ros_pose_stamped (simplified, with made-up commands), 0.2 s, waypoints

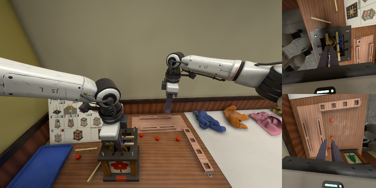R 539 -281 1026, 0 0 -100, -89 46 0, 18. L 432 -8 988, 10 -3 -99, 96 -26 11, 7. Base. Camera 157 -25 1375, 83 -23 -50, -27 -96 0
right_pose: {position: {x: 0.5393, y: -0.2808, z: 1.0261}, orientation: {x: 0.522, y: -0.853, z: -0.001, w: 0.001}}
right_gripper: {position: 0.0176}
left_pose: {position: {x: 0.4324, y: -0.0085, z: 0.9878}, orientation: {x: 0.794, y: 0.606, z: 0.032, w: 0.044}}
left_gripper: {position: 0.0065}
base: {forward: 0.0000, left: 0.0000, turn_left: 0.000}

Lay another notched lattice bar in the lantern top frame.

right_pose: {position: {x: 0.5393, y: -0.2797, z: 1.0260}, orientation: {x: 0.526, y: -0.851, z: -0.001, w: 0.001}}
left_pose: {position: {x: 0.4344, y: -0.0090, z: 0.9858}, orientation: {x: 0.794, y: 0.607, z: 0.010, w: 0.014}}
left_gripper: {position: 0.0038}
base: {forward: 0.0001, left: 0.0001, turn_left: 0.000}
